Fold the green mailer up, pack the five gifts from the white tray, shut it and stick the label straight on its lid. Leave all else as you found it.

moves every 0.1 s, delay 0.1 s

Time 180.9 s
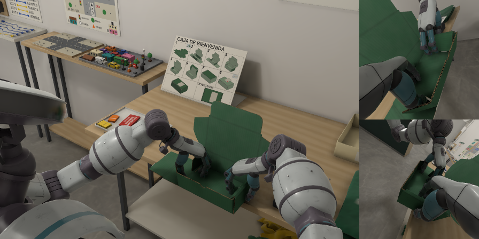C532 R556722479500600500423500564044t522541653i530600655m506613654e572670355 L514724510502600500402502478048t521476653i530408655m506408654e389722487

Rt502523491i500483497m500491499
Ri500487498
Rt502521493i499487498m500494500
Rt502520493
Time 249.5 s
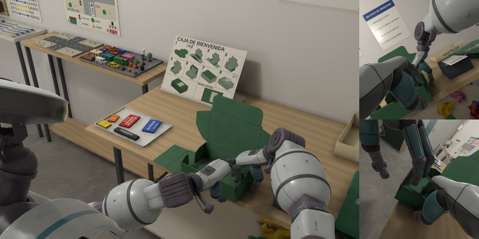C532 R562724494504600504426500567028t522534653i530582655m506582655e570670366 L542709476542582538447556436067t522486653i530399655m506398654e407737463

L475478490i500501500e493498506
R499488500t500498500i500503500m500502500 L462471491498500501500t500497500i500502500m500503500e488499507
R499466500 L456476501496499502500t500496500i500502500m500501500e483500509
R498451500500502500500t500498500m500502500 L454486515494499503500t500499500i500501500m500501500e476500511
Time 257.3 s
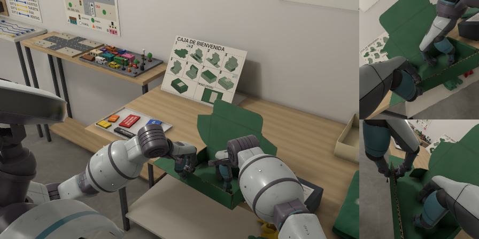C532 R542725498500600500486500599048t521523653i530591655m506592654e571669361 L507717501506600505439508421004t522451652i529427654m506428654e392729479

L499503508497504500500t500499500i500501500m500500499
Rt501502501 L499503508497504499500t500498500i499500500
Rt501502500 L498502509497503499500t500500499i500499500m500498500
L496501511498502498500t499503499i500495500m500494501
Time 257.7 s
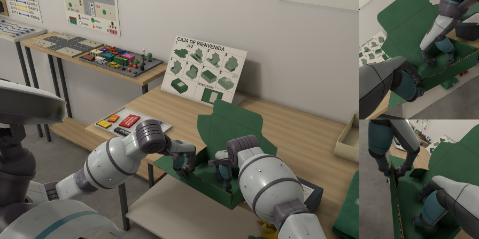C532 R542725498501600500486500599047t521524654i530591655m506592654e571669361 L506717503507600501435505424007t523454652i529426655m506428653e390729480

Rt501502500 L494500513500502496500t498501499i500498500m500498501
Rt501503500i501502500 L490499516502501493500t498504499i500496499m500496500
L487498517504500492500t498503500i500497499m500498500e472504499
L483496517506499491500t498507500i500494500m500494501e467504498
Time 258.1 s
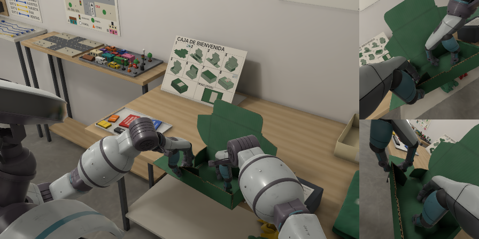C532 R542725498501600500486500599047t521524653i530592655m506592654e571669361 L502716509517599505435514426020t521462652i529420654m506422654e382730480

L480494513507498492500i500497501m500496501
Ri500501500 L475494502505497497500t500508501i500495501m500493501
L471493491503496502500t501503501i500498500m500496500
L469494481500496507500t501505501i500495500m500494500
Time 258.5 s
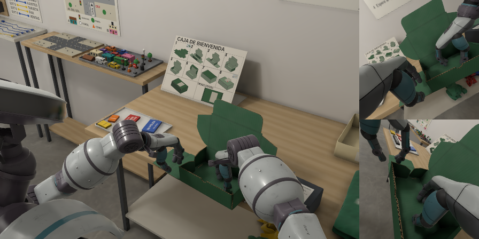C532 R542725498501600500486500599047t521524653i530592654m506592654e571669361 L492713510520597512438522424032t521468653i529416655m506416655e370732479

L470497479499495509500t500501500i500499500m500498500
L477500491505497503500t500504500i500496500m500496500
L486504508513500495500t500501500i500499500m500499500e463501493
L492507523519502487500t500504500i500495500m500496500e446503486
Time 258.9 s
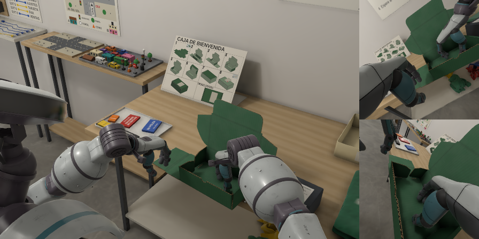C532 R542725498501600500486500599047t521524653i530592654m506592654e571669362 L482712508520595524441531425039t521471653i529412655m506412655e362732477

L496509531523503482500t500502500i500498500m500498500e440505476
L497510534525504480500t500505500i500496500m500495500
L498511532524504481500t500507500i500494500m500493500
L499509520516503488500t500510500i500491500m500491500
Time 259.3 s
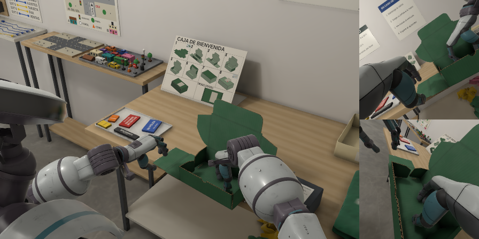C532 R542725498501600500486500599047t521524653i530592654m506592654e571669361 L481714522544575550451567444051t521477653i529406655m506405655e340735467

L501506508507502495500t500511500i500489500m500490500
Rt501503499 Lt500511500i500489500m500489500
Lt500511500i500489500m500489500
L501501502t501510500i500491500m500491500
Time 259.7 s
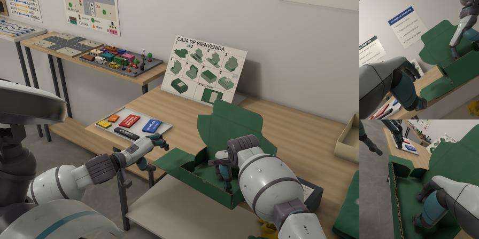C532 R542725498501600500486500599048t521523653i530592654m506592654e571669361 L482714522547572552452569447075t521489653i530394655m506394655e337735464

Rt501504500
hold
L501502503t500501500
hold
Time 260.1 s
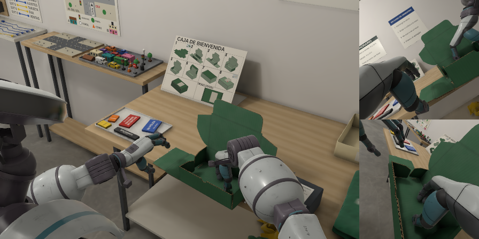C532 R542725498500600500486500599048t521524653i530592654m506592654e571669361 L481714523547572552452570447086t522495653i530389655m506389655e337735464

L501502502
Rt501504501
hold
Ri501501501 L501509506502500498500
Rt501504500 L502522513506500494500
L506527519507500494500e503515475
